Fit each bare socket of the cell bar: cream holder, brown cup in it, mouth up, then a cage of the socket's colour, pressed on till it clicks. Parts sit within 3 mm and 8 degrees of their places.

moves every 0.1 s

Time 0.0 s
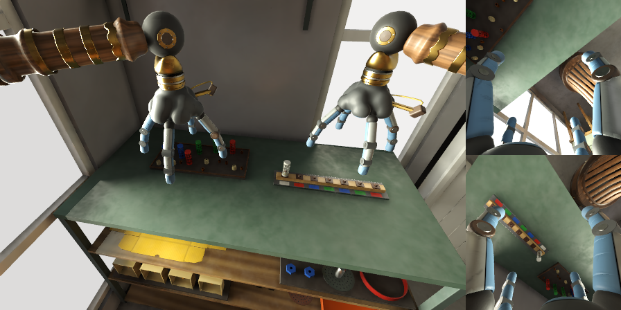C537 R585593382500600500400500509195t500390679i609500679m500609679r391500679e647539299 L467592373500600500600500490195t500610679i610500679m500390679r390500679e375532324

R500499499 L500499499i499500500r501500500
R502499498 L498501499t500494500i494500500m500506500r506500500
R505499496 L495504500t500488500i488500500m500512500r512500500
R512499492 L490509502500501500500t500489500i488500500m500512500r512500500
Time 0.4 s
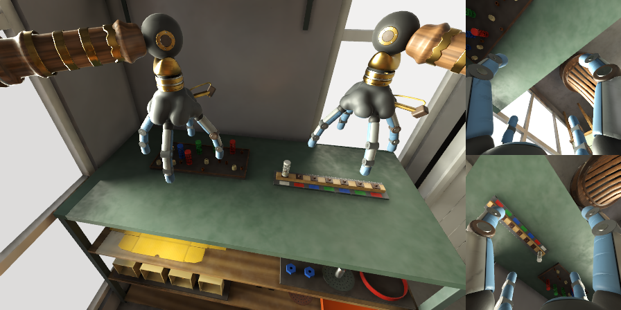C537 R586593382500600500400500510195t500390679i609500679m500609679r391500679e647539298 L466593373500600500600500490187t500603679i603500679m500397679r397500679e375532323

R520499489 L485514504500503500500t500491500i489500500m500511500r511500500
R529499485e515504481 L478521507500505500500t500494500i489500500m500511500r511500500
R537499481e518502474 L472527510501507500500t500495500i489500500m500511500r511500500
R542499479e519504471 L468531511501509500500t500494500i489500500m500511500r511500500
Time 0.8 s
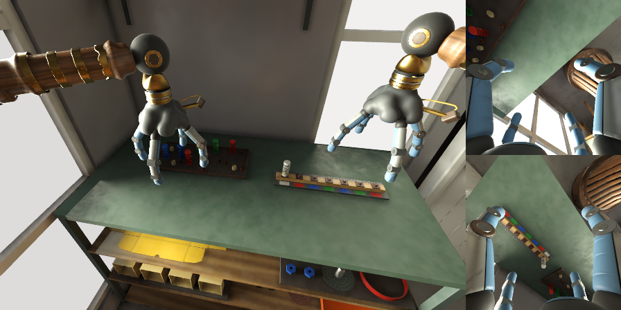C537 R601593375500600500400500510195t500390679i609500679m500609679r391500679e655540289 L455604377500600500598500481160t500592679i587500679m500413679r413500679e369539321

R544499478e519507470 L466533511500510500500t500493500i489500500m500511500r511500500
R542500479e516505472 L465534512500509500500t500492500i489500500m500511500r511500500
R537500482e513504475 L466534512500509500500t500492500i489500500m500511500r512500500
R530499485e509504482 L468532511501509500500t500491500i488500500m500511500r512500500
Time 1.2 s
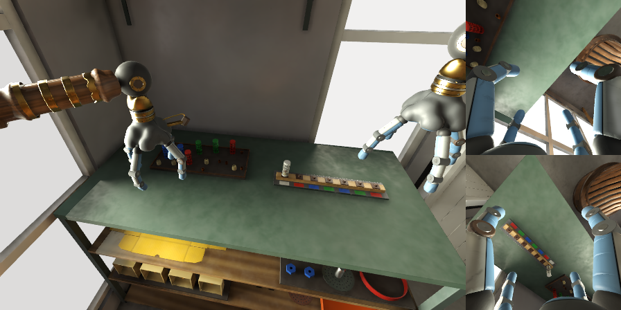C537 R617593368500600500400500509195t500390679i609500679m500609679r391500679e662542275 L442617382500600499595500469140t500584679i576500679m500424679r424500679e361551317

R524499488e506503487 L471528510501508500500t500491500i488500500m500512500r512500500
R517499491 L476522507501506501500t500491500i488500500m500512500r512500500
R510499493 L482517505501504501500t500491500i488500500m500512500r512500500
R505499496 L488512504t500490500i488500500m500512500r512500500
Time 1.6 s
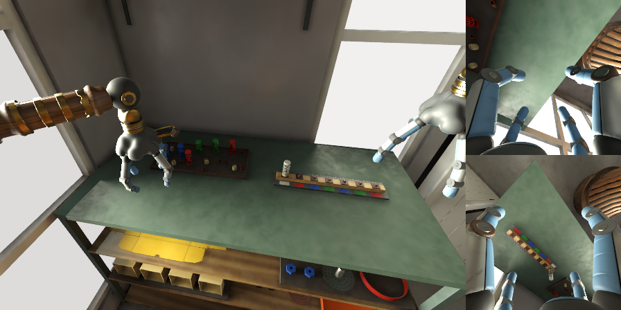C537 R626592364500600500400500509195t500390679i609500679m500609679r391500679e665543269 L431628387500600500591500459112t500571679i560500679m500440679r440500679e356558314

L492507503t500488500i488500500m500513500r512500500
L495503501500500500500t500488500i487500500m500513500r513500500
Lt500488500i487500500m500513500r513500500
Lt500487500i487500500m500513500r513500500
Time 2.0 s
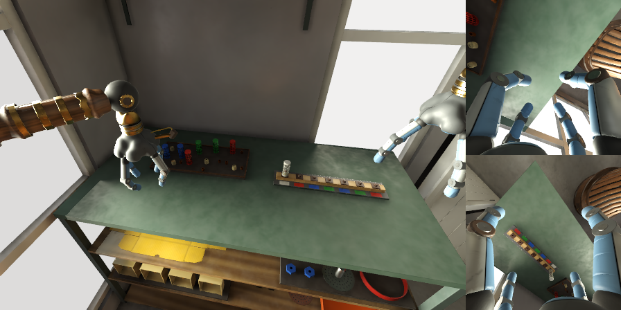C537 R626592364500600500400500510195t500390679i609500679m500609679r391500679e665543269 L430630387500600500591500459082t500556679i545500679m500455679r455500679e356559313

Lt500487500i487500500m500513500r513500500
Lt500487500i487500500m500513500r513500500
Lt500487499i494500499m500506499r506500499
R500499498 Lt500487499i495500499m500506499r505500499
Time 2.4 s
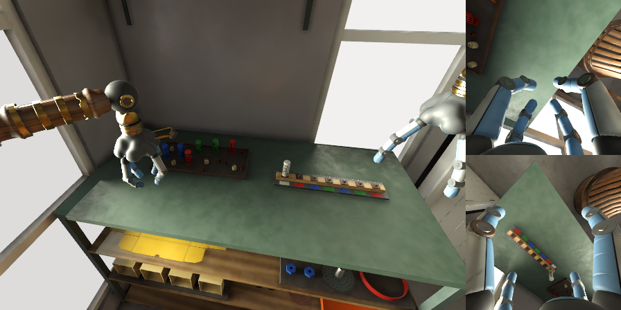C537 R626592364500600500400500510195t500390679i609500679m500609679r391500679e665543269 L430630387500600500591500459052t500539679i532500679m500467679r468500679e356559313

L499499498t500499499i497500499r503500499
R499499498 Lt500491496i481500492m500519492r519500492
Lt500498500i499500500m500501500r501500500
Lt500498501
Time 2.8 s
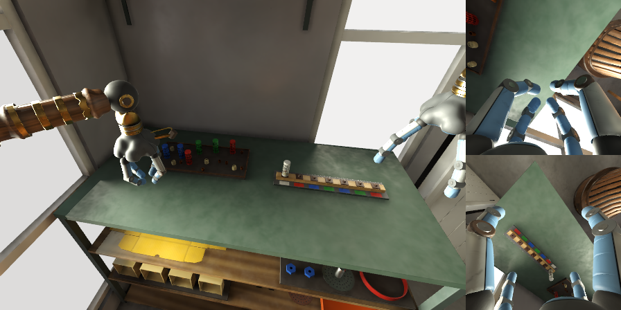C537 R626592363500600500400500510195t500390679i609500679m500609679r391500679e665543269 L429630387500600500591500459034t500532676i522500675m500478675r479500675e355559313

Lt500500503
Lt500497501 B501499499
Lt500489495i484500493m500516493r516500493 B505496495
Lt500479488i469500482m500531482r531500482 B513491488
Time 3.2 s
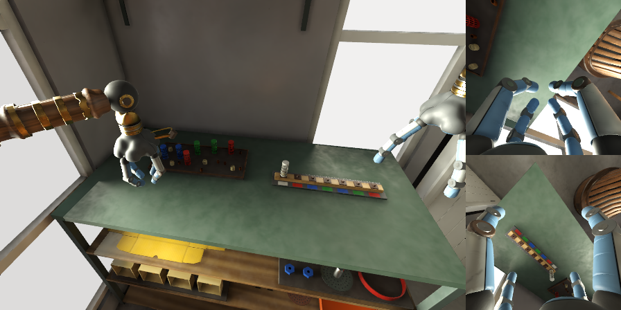C537 R626592363500600500400500510195t500390679i609500679m500609679r391500679e666543269 L430630387500600500591500459036t500529678i527500677m500473677r473500677e356559313

Lt500501501i503500501m500497501r497500501 B523485481
Li515500507m500485507r485500507 B531479474
B537474469
B540471465
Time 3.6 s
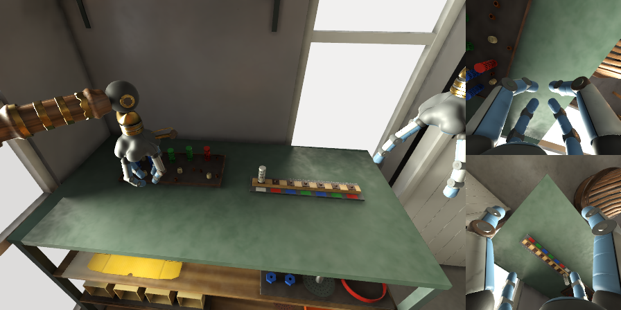C537 R626593364500600500400500510195t500390679i609500679m500609679r391500679e666543270 L430630388500600500591500459037t500529678i528500678m500472678r472500678e357560313

B542469463
B541470463
B539472465
B535475469
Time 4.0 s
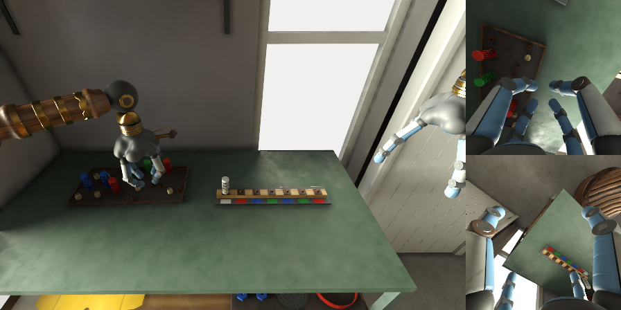C537 R626593363500600500400500510195t500390679i609500679m500609679r391500679e663543268 L429630387500600500591500459040t500530679i530500679m500470679r470500679e352559309

B529479474
B522484480
R497497497 B514490487
hold
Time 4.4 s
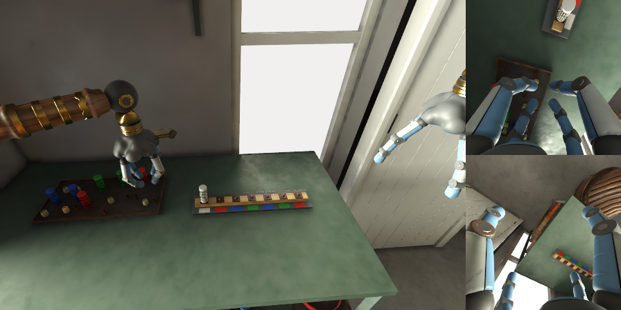C537 R625593363500600500400500510195t500390679i609500679m500609679r391500679e664543267 L429629386499600500591500459040t500530679i530500679m500470679r470500679e354559311

hold
hold
hold
hold
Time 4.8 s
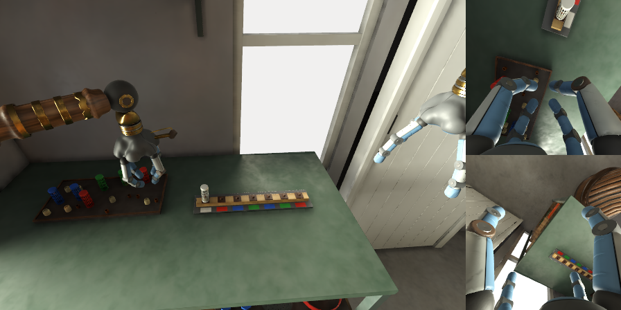C537 R626592363500600500400500510195t500390679i609500679m500609679r391500679e666543269 L430630387500600500591500459040t500530679i530500679m500470679r470500679e356559313

hold
hold
hold
hold
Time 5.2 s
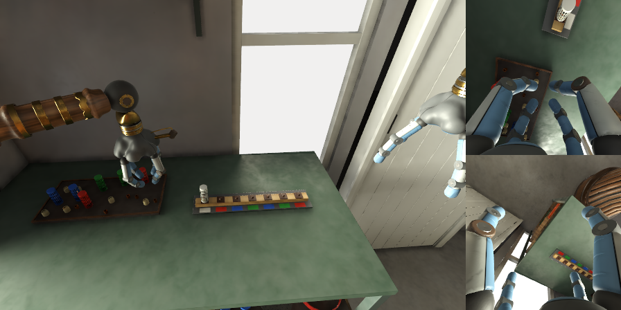C537 R626592363500600500400500510195t500390679i609500679m500609679r391500679e665543269 L429630387500600500591500459040t500530679i530500679m500470679r470500679e355559313

hold
L496500500
L491502501
L482503501
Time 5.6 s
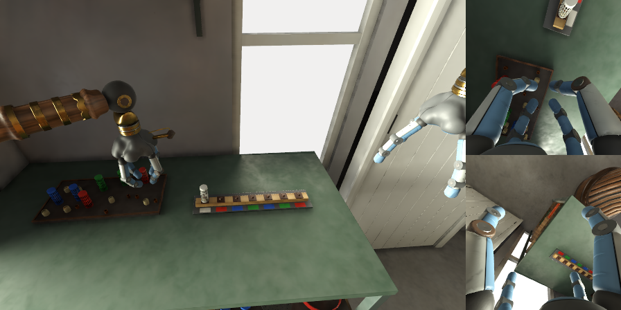C537 R626592363500600500400500510195t500390679i609500679m500609679r391500679e665543269 L428630387500600500591500459040t500530679i530500679m500470679r470500679e355560312

L474505501
L464507503e490505487
L457508504e489505485
L453508505e488506483
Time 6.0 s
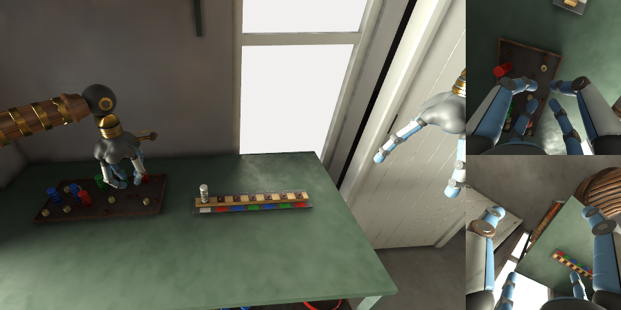C537 R626592363500600500400500510195t500390679i609500679m500609679r391500679e665543269 L410633389500600500591500459040t500530679i530500679m500470679r470500679e350562305

L452509505500501500500e489507484
L455509505e492507488
L462508504e494505490
L470506503
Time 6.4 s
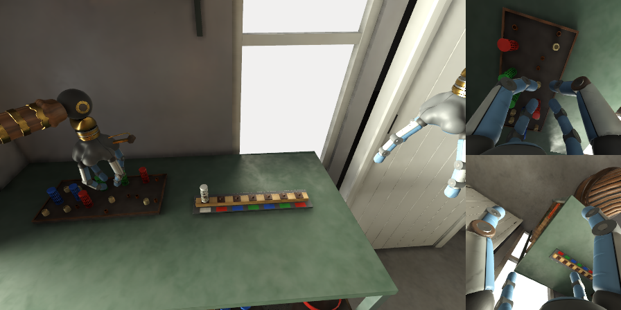C537 R626592363500600500400500510195t500390679i609500679m500609679r391500679e666543269 L392637392501600499591499458040t500530679i530500679m500470679r470500679e346564298

L477503502
L484502501
L491501500
L496500499
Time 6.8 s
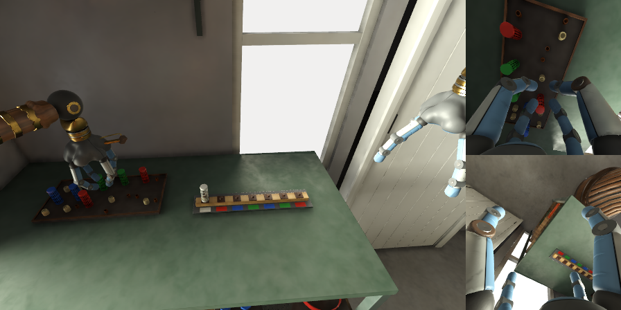C537 R626592363500600500400500510195t500390679i609500679m500609679r391500679e665543269 L386638392501600500591499458040t500530679i530500679m500470679r470500679e344566296

L499499499
hold
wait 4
L501499499
hold
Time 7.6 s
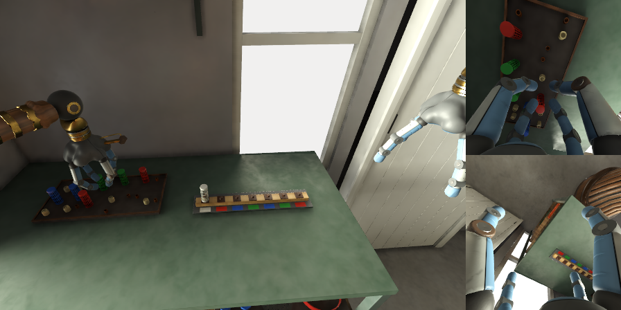C537 R626592363500600500400500510195t500390679i609500679m500609679r391500679e665543269 L386638392500600500591500458040t500530679i530500679m500470679r470500679e344566296

hold
hold
L501502499
L501507500
L501515500
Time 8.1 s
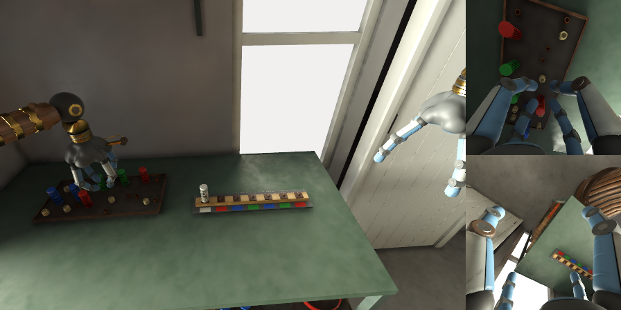C537 R626592363500600500400500510195t500390679i609500679m500609679r391500679e665543269 L386641393500600500591500458040t500530679i530500679m500470679r470500679e344567297

L501521500
L501527500e502512505
L500529499
L500525498
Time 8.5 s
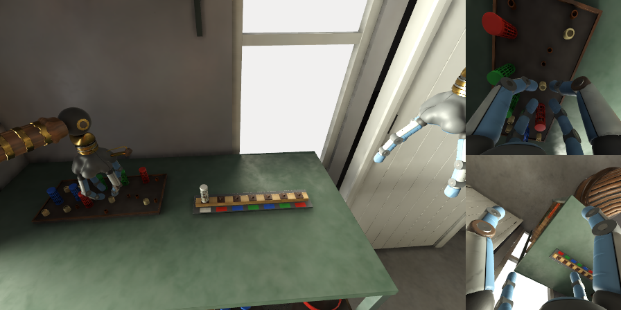C537 R626592363500600500400500510195t500390679i609500679m500609679r391500679e665543269 L386651393500600499591500458040t500530679i530500679m500470679r470500679e345572297

L500520498
L500512499
L501507499
L500503499
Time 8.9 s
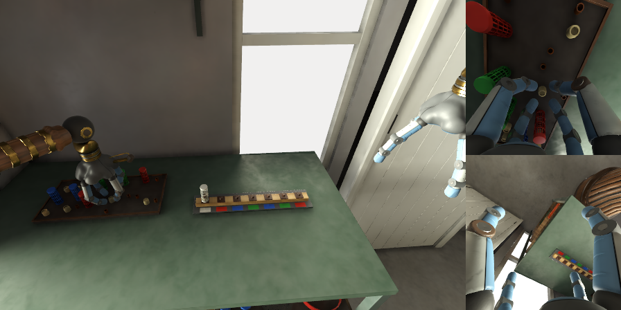C537 R626592363500600500400500510195t500390679i609500679m500609679r391500679e665543269 L386658393500600500591500458040t500530679i530500679m500470679r470500679e345576297

hold
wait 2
L500500499
L500501499
L500502499
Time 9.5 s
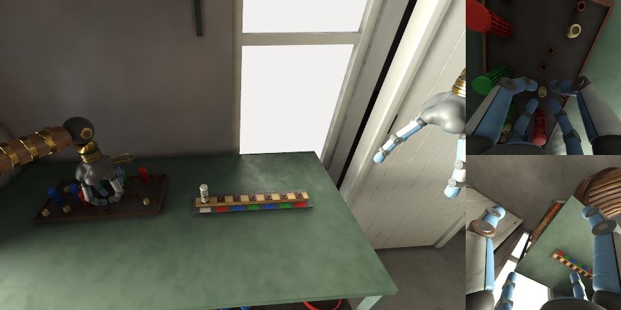C537 R626592363500600500400500510195t500390679i609500679m500609679r391500679e665543269 L386659393500600500591500458040t500530679i530500679m500470679r470500679e345577297

L500502499
L500503499
L500503499
L500502499
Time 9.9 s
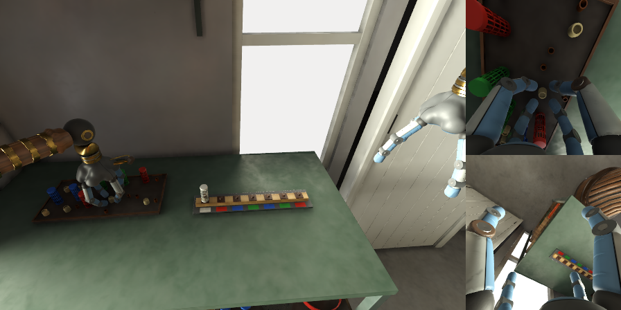C537 R626592363500600500400500510195t500390679i609500679m500609679r391500679e665543269 L386660393500600500591500458040t500530679i530500679m500470679r470500679e345578297

L500502499
L501502499
L501503499
L500503499
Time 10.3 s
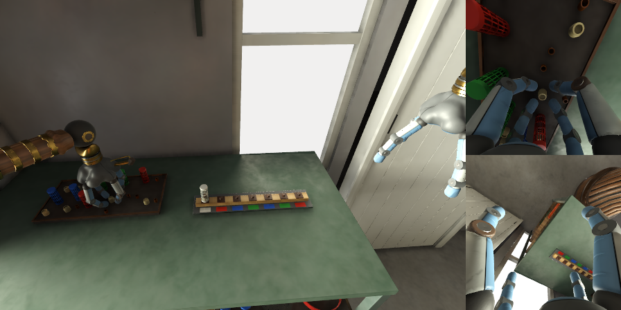C537 R626592363500600500400500510195t500390679i609500679m500609679r391500679e665543269 L386662393500600500591500458040t500530679i530500679m500470679r470500679e345579297

L500503499
L500502499
L500502499
L500503499
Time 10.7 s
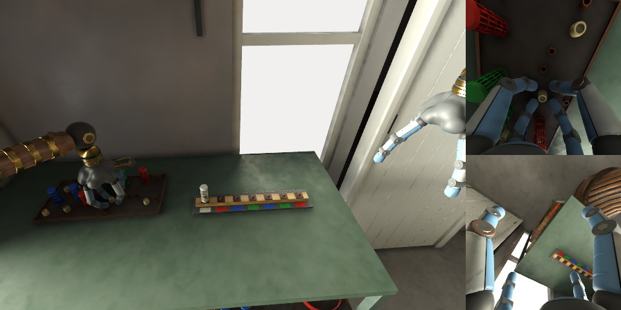C537 R626592363500600500400500510195t500390679i609500679m500609679r391500679e665543269 L386663393500600500591500458040t500530679i530500679m500470679r470500679e345580297

L500504499e502501503
L500499499e502500504
Le502501504
hold
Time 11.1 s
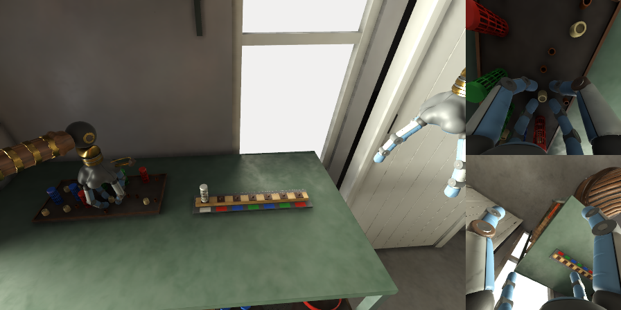C537 R626592363500600500400500510195t500390679i609500679m500609679r391500679e665543269 L386663393500600500591500458040t500530679i530500679m500470679r470500679e345579298

hold
hold
Lm500499500
L500498499
